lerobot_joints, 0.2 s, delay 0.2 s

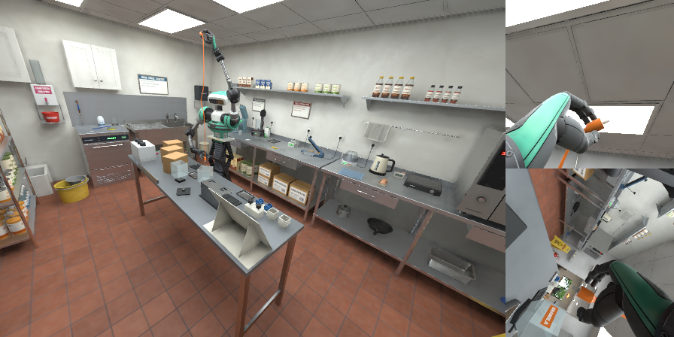R joints 32 29 -75 90 -38 34 -15, 345 142 1000, 55 83 -12, -83 55 -1, 46, tips 15 16 125, 24 77 125, 6 77 125, -10 40 66, -21 39 59. L joints 155 18 -66 51 -139 39 -104, 310 84 2084, 82 -51 25, 2 -42 -91, 16, tips 15 -31 124, 24 -61 126, 6 -62 125, -10 -43 56, -22 -42 51. Torso joints 449. Base. Camera 1564 1535 1679, -77 -50 -38, -57 81 9
{"right_j1.pos": 31.6, "right_j2.pos": 28.8, "right_j3.pos": -74.7, "right_j4.pos": 89.5, "right_j5.pos": -37.8, "right_j6.pos": 33.6, "right_j7.pos": -15.2, "right_grip.pos": 48, "right_thumb_x.pos": 15.1, "right_thumb_y.pos": 15.7, "right_thumb_z.pos": 124.5, "right_index_x.pos": 23.7, "right_index_y.pos": 77.1, "right_index_z.pos": 125.4, "right_middle_x.pos": 6.5, "right_middle_y.pos": 77.3, "right_middle_z.pos": 125.3, "right_ring_x.pos": -9.7, "right_ring_y.pos": 40.4, "right_ring_z.pos": 66.1, "right_little_x.pos": -20.9, "right_little_y.pos": 39.2, "right_little_z.pos": 59.2, "left_j1.pos": 154.5, "left_j2.pos": 18.2, "left_j3.pos": -66.4, "left_j4.pos": 51.2, "left_j5.pos": -138.5, "left_j6.pos": 39.1, "left_j7.pos": -104.4, "left_grip.pos": 16, "left_thumb_x.pos": 15.2, "left_thumb_y.pos": -30.6, "left_thumb_z.pos": 124.1, "left_index_x.pos": 24.0, "left_index_y.pos": -61.1, "left_index_z.pos": 125.8, "left_middle_x.pos": 5.8, "left_middle_y.pos": -61.7, "left_middle_z.pos": 124.9, "left_ring_x.pos": -10.4, "left_ring_y.pos": -43.2, "left_ring_z.pos": 56.0, "left_little_x.pos": -22.0, "left_little_y.pos": -41.7, "left_little_z.pos": 50.7, "t1.pos": 449.1, "forward.pos": 0.0, "left.pos": 0.0, "turn_left.pos": 0.0}

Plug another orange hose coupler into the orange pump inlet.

{"right_j1.pos": 31.7, "right_j2.pos": 28.6, "right_j3.pos": -74.8, "right_j4.pos": 89.4, "right_j5.pos": -37.8, "right_j6.pos": 33.6, "right_j7.pos": -15.1, "right_grip.pos": 34, "right_thumb_x.pos": 15.2, "right_thumb_y.pos": 22.1, "right_thumb_z.pos": 124.5, "right_index_x.pos": 23.7, "right_index_y.pos": 68.8, "right_index_z.pos": 125.4, "right_middle_x.pos": 6.5, "right_middle_y.pos": 69.0, "right_middle_z.pos": 125.3, "right_ring_x.pos": -9.8, "right_ring_y.pos": 40.6, "right_ring_z.pos": 66.1, "right_little_x.pos": -21.4, "right_little_y.pos": 39.1, "right_little_z.pos": 59.0, "left_j1.pos": 154.5, "left_j2.pos": 18.2, "left_j3.pos": -66.4, "left_j4.pos": 51.2, "left_j5.pos": -138.4, "left_j6.pos": 39.0, "left_j7.pos": -104.5, "left_grip.pos": 1, "left_thumb_x.pos": 17.3, "left_thumb_y.pos": -58.5, "left_thumb_z.pos": 113.0, "left_index_x.pos": 22.0, "left_index_y.pos": -49.0, "left_index_z.pos": 121.8, "left_middle_x.pos": 5.4, "left_middle_y.pos": -49.8, "left_middle_z.pos": 119.4, "left_ring_x.pos": -10.7, "left_ring_y.pos": -42.7, "left_ring_z.pos": 55.5, "left_little_x.pos": -21.3, "left_little_y.pos": -40.8, "left_little_z.pos": 51.2, "t1.pos": 449.2, "forward.pos": 0.0, "left.pos": 0.1, "turn_left.pos": 0.0}
